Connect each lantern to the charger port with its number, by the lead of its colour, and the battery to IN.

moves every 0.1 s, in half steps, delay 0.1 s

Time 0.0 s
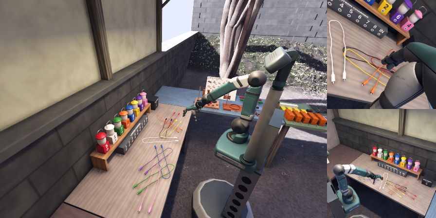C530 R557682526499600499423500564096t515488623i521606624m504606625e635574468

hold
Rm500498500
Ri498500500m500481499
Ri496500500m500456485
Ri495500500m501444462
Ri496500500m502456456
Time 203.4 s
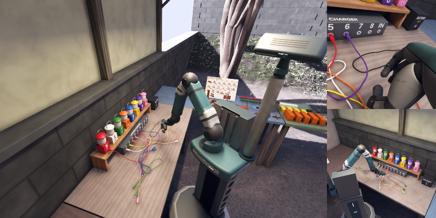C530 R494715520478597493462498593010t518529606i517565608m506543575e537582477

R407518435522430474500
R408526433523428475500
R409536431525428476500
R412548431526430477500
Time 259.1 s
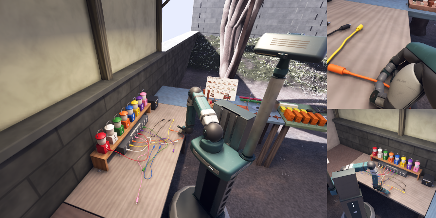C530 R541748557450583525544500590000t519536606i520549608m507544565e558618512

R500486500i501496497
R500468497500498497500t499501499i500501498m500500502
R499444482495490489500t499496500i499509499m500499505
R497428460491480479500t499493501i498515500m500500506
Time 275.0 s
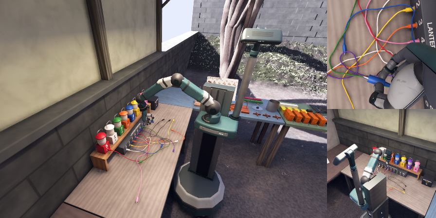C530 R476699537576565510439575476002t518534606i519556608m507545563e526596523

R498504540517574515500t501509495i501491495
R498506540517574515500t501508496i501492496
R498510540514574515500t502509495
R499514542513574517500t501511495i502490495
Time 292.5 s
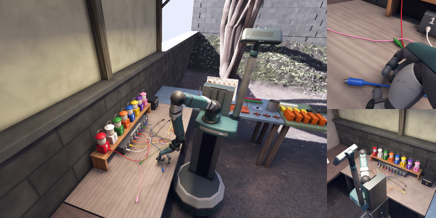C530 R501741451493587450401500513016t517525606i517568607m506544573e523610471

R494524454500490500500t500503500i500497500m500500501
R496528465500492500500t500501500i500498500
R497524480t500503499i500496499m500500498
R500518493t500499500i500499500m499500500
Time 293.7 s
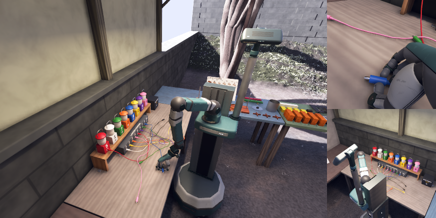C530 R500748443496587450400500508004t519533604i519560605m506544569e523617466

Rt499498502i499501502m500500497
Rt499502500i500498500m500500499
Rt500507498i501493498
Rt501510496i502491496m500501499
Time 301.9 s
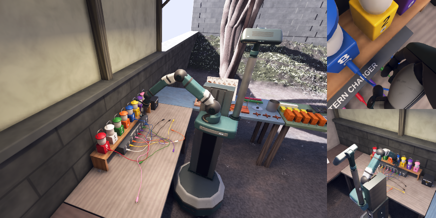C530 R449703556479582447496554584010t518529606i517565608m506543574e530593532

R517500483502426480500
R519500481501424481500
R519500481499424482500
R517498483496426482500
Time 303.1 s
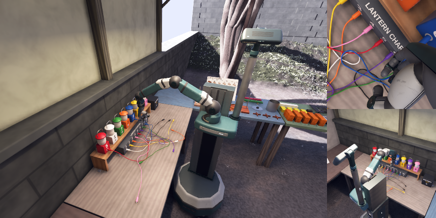C530 R464702547572568491431573502010t518529606i517565608m506543574e521605529

hold
R501500498498496499500
hold
hold
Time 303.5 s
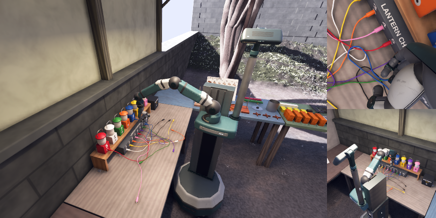C530 R465702547574567496433574495010t518529606i517565608m506543574e521606529

hold
B493500496
B481500489
B468501481
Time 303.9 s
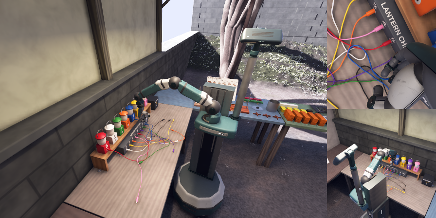C530 R467702550574567496433574496010t518529606i517565608m506543574e523606533

B456501474
R502500504 B447501470
B440502467
R502498504 B437502463
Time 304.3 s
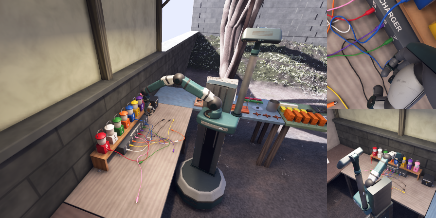C530 R481702581573567489433574501010t518529606i517565608m506543574e535606559

B436502463
B439502465
B444502468
B452501473
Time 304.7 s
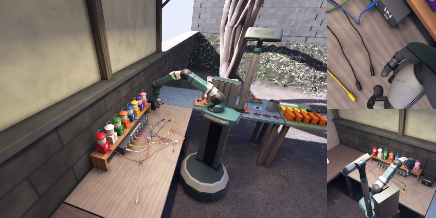C530 R501702617572567481433574509010t518529606i517565608m506543574e553606588

B463501480
B475501486
R497502493 B488500493
hold
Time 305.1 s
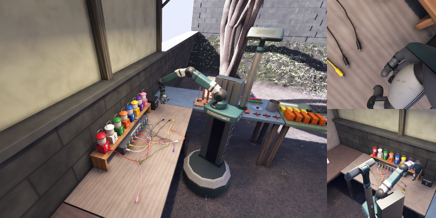C530 R512702632571567478434574512010t518529606i517565608m506543574e561606600

R496500495
hold
hold
R500504497498492499500
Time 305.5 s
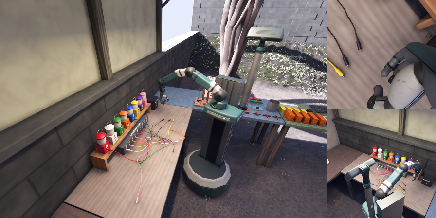C530 R511702631571567478434574511010t518529606i517565608m506543574e561606600

R500508490494480498500
R499514482490464497500
R498520476485448497500
R497526470479436495500
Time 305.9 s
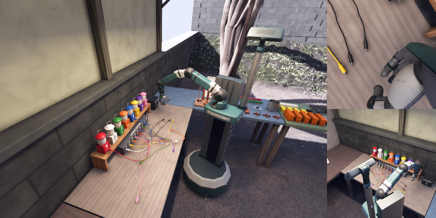C530 R511705628576565492435575489010t518529606i517565608m506543574e558609599

R498530469477432494500
R498532469475430494500
R499530467474430496500
R500530466471432496500
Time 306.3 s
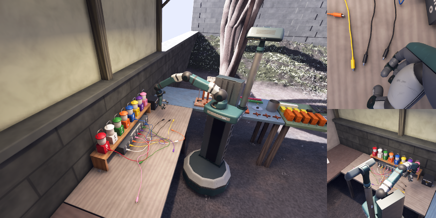C530 R511711622575563520455571446010t518529606i517565608m506543574e553617595

R502530467471432496500
R501530468468432497500
R501530468465434497500
R502530467464434496500
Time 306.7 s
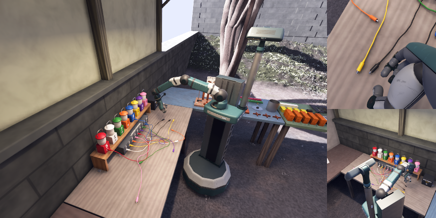C530 R510718616561568540492555417010t518529606i517565608m506543574e549624591

R502530467462434497500
R503530468461436496500
R503530468459438495500
R502530470458440497500
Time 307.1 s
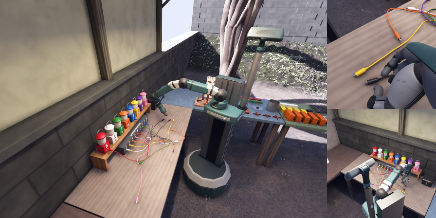C530 R510725609543579543535529411010t518529606i517565608m506543574e546630587

R502532470457442498500
R504534471457446498500
R503534475462454497500
R502536484477474498500
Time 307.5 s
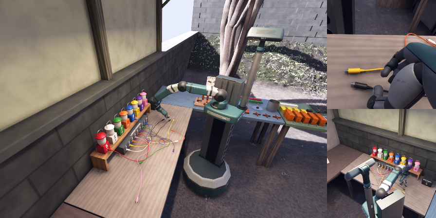C530 R510732602530590531568503427010t518529606i517565608m506543574e544637584

R499534494
R500520500
R502506501500500500500
hold
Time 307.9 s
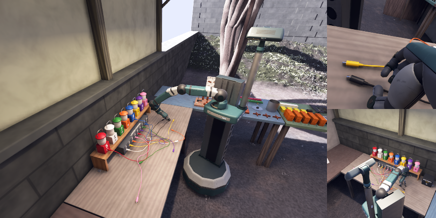C530 R510737601529591529571500430010t518529606i517565608m506543574e543641583

hold
R506506505
R517512510500504500500
R529522518500506500500
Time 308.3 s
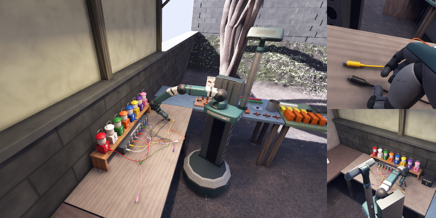C530 R512738602529591528570500429010t518529606i517565608m506543574e544641584

R534530522500506500500
R530536520500506500500
R522536514500506500500
R513528507
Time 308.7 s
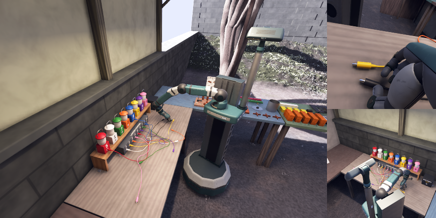C530 R518746606531591527567499426010t518529606i517565608m506543574e545643588

R504520501
R500512500
R500506500
Rt500500501
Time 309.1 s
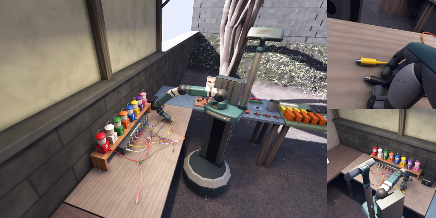C530 R519748607531591527567500425010t518529605i518565607m506543574e545645589

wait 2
Rt500504501i501496501
hold
R501506498500500500500i500495500
Rt499503500i500495500
Ri500495500
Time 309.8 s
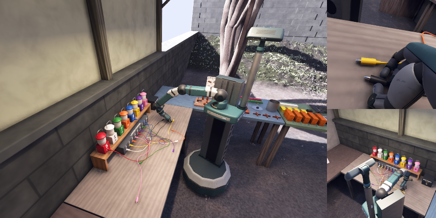C530 R519748607530591527567500425005t519532606i518561608m506543574e545644588

Rt499498500i500496500
Rt499498500i500500501
Rt500502498i501497498m500500499
Rt500508497i501494497m500500497
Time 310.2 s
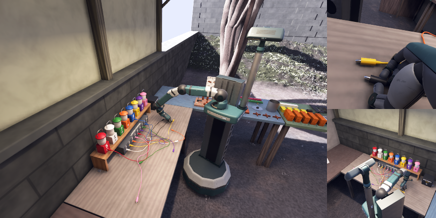C530 R519748607530591527567500425004t518532606i518558607m506543574e545645588

Rt501510496i502491496
R500502500m500500497
R501498498t500510496i501491496m500500497
R501488498t500511496i501491496m500500497
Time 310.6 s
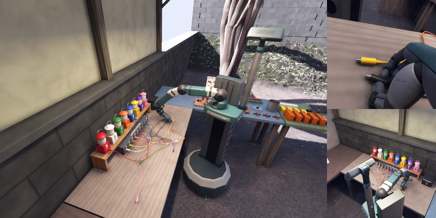C530 R519748607530591527567500425001t519534605i520557606m506543571e545644589

R500476500t500509496i501492497m500500497
R500458500502502501500t500506498i501495499m500500497
R500436500503504500500t500504498i500496499m500500497
R492424497516514499500i500496498m500500497
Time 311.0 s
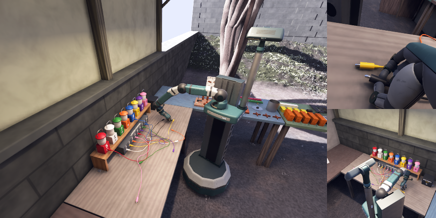C530 R519742607530591528566501425001t518535606i519557608m506543567e545636588

R484424495533532499500
R476434492544546500500t501506497i501495497m500501498
R474448491549552501500t501507496i501494496
R473460493548556502500t501508496i501493496
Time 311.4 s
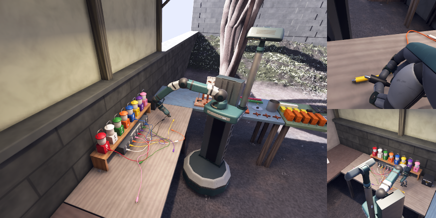C530 R515726606539583541545521413001t518534606i518557608m506544564e546625585

R475468494546560504500t501509495i502492495m500501499
R474472496544562505500t501510495i502491495
R475474494541562505500i502492496
R475476494540564507500i501491496
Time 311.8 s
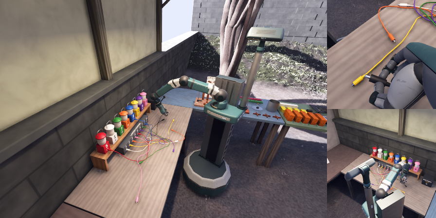C530 R510719604557569545505552415001t518534606i519557607m506545563e547621584

R476478495537566507500i501492496
R476482495534568507500i501491496
R476486495533568509500t501511494i502491495
R476488495531568508500
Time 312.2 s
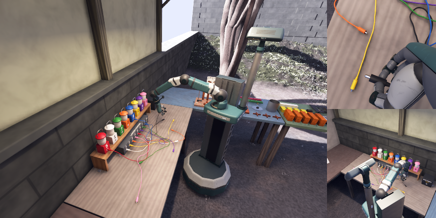C530 R505714602573561531466572439001t518534606i519557607m506545563e548617583

R476488495529570508500
R479492495527570510500
R479496495525570510500
R477498494522570511500
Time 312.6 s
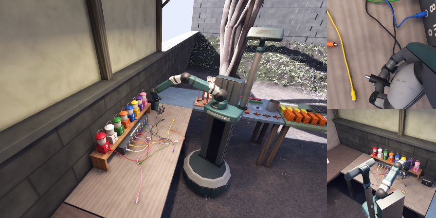C530 R501712600578562504439577480001t518535606i520557607m506545563e550612584

R479500492521572512500
R479502492519572514500
R480506490517572515500
R478508489514574515500
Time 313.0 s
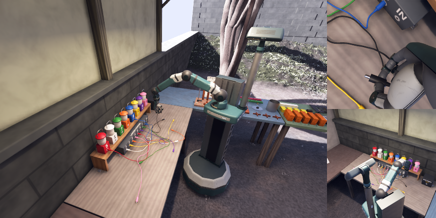C530 R495713597566571475434571526001t518535606i520557607m506545563e552607583

R478512489511574515500
R478516489508574516500
R479518488505574516500
R479522488504572518500
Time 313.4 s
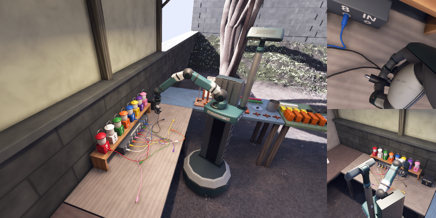C530 R490716594537579452452561563001t518535606i520557607m506545563e554603582

R479526488501572518500
R479528488499572519500
R478532486498572520500
R478536486495570521500
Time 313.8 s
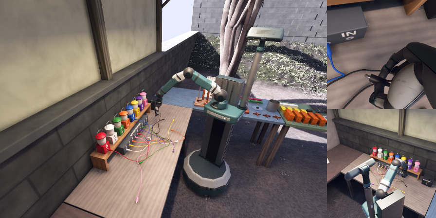C530 R483722591498582443484556581001t518535606i520557607m506545563e554602580

R478542486492570521500
R475550490490566520500
R471562492489558519500t502511494
R467562498492542514500
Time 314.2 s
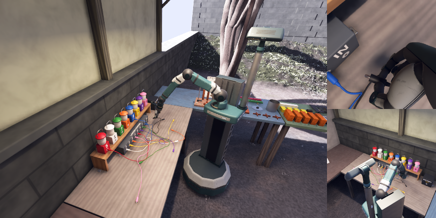C530 R477732588458575449515561578001t518535606i520557607m506545563e550608578

R466550505495520506500
R475532507499506502500t502509495i501492496
R486518505t501508496i500493497
R493508503t501507497i500495498
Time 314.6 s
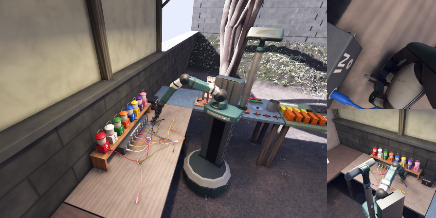C530 R470741589448572453523564573001t519535606i520556607m506545563e547617578

Rt500505498i499497499
hold
hold
R489500505500504503500
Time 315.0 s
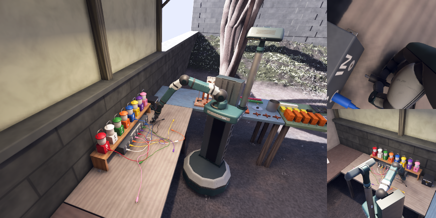C530 R469742589448572453523564573002t519534606i518557608m506545563e546617578

R479500509499506504500
R475500511499508504500
R477498511499508504500
R483498507499506504500
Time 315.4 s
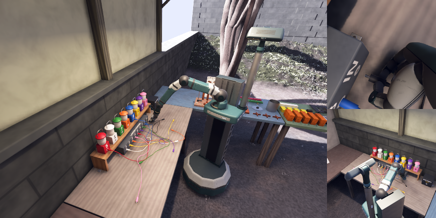C530 R465742591444570455525566571002t519534606i518557608m506545563e546620578

R486500505
R489500505
R490500503
R493498503i501495497
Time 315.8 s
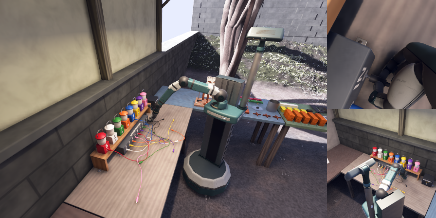C530 R462742592442569456525566571002t519535606i518557608m506545563e545622579

R494500501t501506497i501494497
Rt502507497i502493496
Rt502508496i502492496
Rt502509496i502491495
